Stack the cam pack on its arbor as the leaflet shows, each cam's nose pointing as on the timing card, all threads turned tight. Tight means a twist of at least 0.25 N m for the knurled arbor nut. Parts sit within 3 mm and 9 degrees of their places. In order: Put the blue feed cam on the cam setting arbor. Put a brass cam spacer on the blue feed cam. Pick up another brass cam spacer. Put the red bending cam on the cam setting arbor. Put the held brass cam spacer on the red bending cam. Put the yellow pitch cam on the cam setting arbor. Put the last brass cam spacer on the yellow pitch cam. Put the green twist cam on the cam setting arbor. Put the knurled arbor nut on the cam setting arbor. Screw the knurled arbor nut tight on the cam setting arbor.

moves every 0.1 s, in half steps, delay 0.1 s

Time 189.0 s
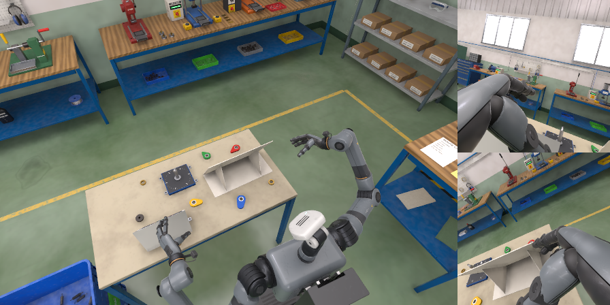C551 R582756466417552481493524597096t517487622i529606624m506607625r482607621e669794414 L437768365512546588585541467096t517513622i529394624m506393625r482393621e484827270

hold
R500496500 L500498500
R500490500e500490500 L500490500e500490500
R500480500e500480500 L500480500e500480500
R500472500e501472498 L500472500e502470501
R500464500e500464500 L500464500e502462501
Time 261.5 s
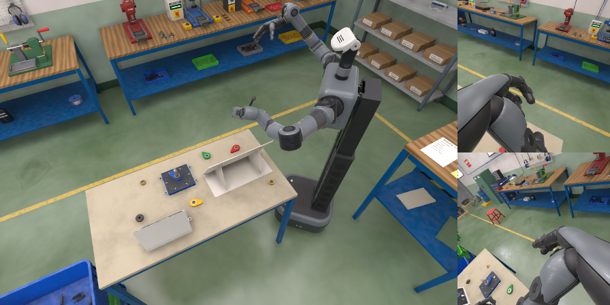C551 R545695627462552424421524556096t517487622i529606623m506607625r482607621e640732662 L514772547532574559593489464029t517485608i527422609m506456574r487460566e564707434

B499500543
R505500504 B499500531
L501498502 B500500518
L501500504 B500500507
R501500504
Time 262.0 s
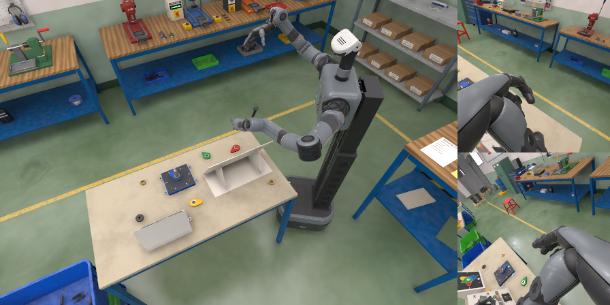C551 R532695610473552419413524544096t517487622i529606623m506607625r482607621e621732659 L513772527523574563597489478029t517485608i527422609m506456574r487460566e580707422

L499500504
R501500502
hold
hold
hold
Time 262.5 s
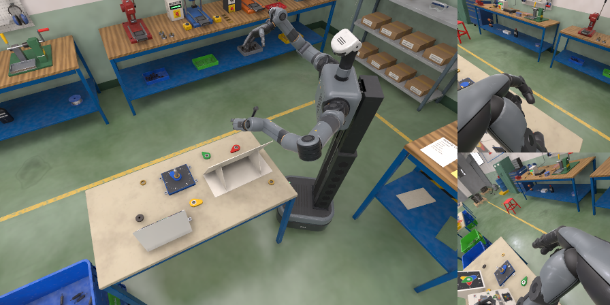C551 R532695611473552419413524544096t517487622i529606623m506607625r482607621e621733659 L513772528523574563597489478029t517485608i527422609m506456574r487460566e579707423

hold
hold
L506516508505494504500t500501501i500499501
L511532518510488507500
L518540522516484511500i500499501
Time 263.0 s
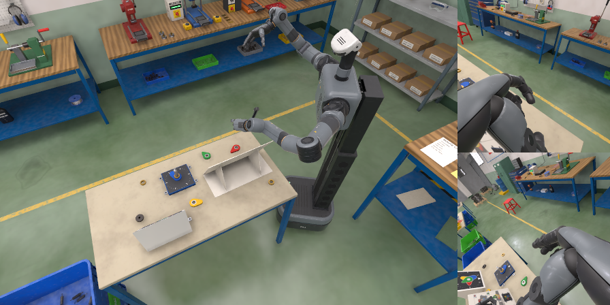C551 R532695611473552419413524544096t517487622i529606623m506607625r482607621e622733659 L514774529520573565598491481030t517486608i527422610m506456574r487460566e579709422

L521542521519482512500
L520534510523478513500
L516518496526474512500
L507492471526474510500
L500466446527474506500e581542474
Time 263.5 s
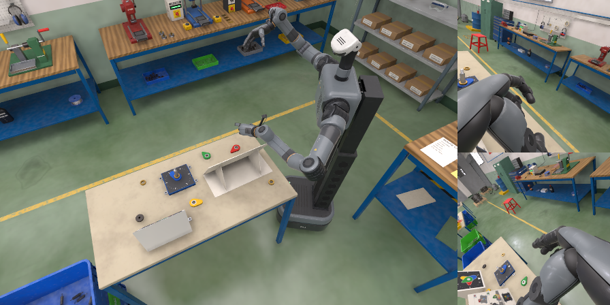C551 R532695610473552419413524544096t517487622i529606623m506607625r482607621e622733659 L518781531498561579600503499031t517486609i527421610m506456574r487460566e588737419

L497452426524476503500e581506468
L495448413519480499500
L500460404513482498500
L510478398506482495500
L519502397497484495500
